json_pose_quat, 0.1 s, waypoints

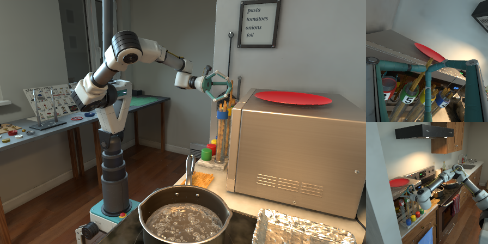R 727 -6 1244, 97 -22 -1, -22 -97 -2, 3, tips 0 -9 164, 5 6 167, -4 6 167. Base. Camera 949 -994 1384, -41 86 -29, 90 44 2
{"arm": {"position": [0.727, -0.006, 1.244], "rotation": [0.073, 0.704, -0.086, 0.701], "gripper": 0.003, "thumb": [0.000, -0.009, 0.164], "index": [0.005, 0.006, 0.167], "middle": [-0.004, 0.006, 0.167]}, "base": [0.000, 0.000, 0.000]}

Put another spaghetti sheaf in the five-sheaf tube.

{"arm": {"position": [0.727, -0.005, 1.214], "rotation": [0.083, 0.690, -0.082, 0.714], "gripper": 0.000, "thumb": [0.000, 0.001, 0.159], "index": [-0.007, -0.004, 0.157], "middle": [0.008, -0.004, 0.157]}}
